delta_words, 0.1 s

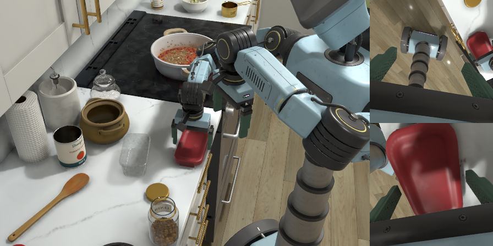R 29 973 1105, 0 100 1, -97 0 23, 110. L 116 664 844, 0 100 0, -46 0 89, 110. Camera 1007, 0 63 78, 100 0 0

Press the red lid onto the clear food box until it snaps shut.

R down 13 tipaway 0 L right 0
